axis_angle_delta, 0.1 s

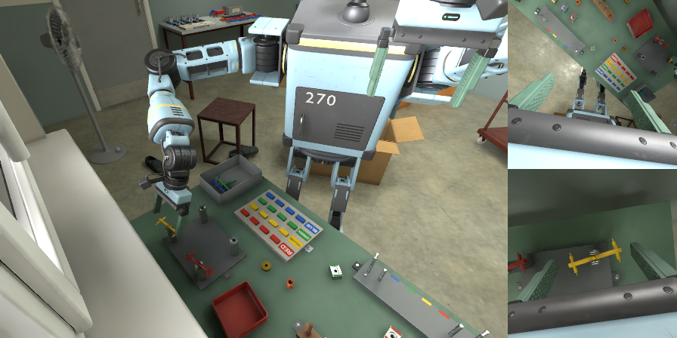R 493 -422 871, 36 -18 -92, -45 -89 0, 110. L 474 98 1338, -1 0 -100, 0 -100 0, 110. Base. Camera 921 -23 1509, -74 -22 -64, -29 96 1

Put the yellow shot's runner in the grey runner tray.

right position: -0.1 -0.1 -1.4; rotation: -0.01 0.01 1.00 3.7
base: 0.0 0.0 0.0
